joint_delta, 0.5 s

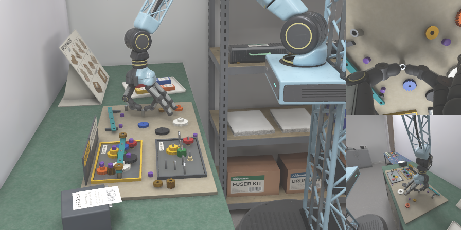R joints 29 44 34 114 -41 36 -138, 654 -19 45, -1 1 -100, -99 17 2, 7, tips 0 -18 158, 30 118 162, 0 13 161, -30 116 164. Torso joints 522. Base. Camera 407 1512 639, 8 -92 -37, -100 -7 -3

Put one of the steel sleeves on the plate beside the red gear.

R471435565580501509476493t500503499i500491506m500496498r500494504 B500500500
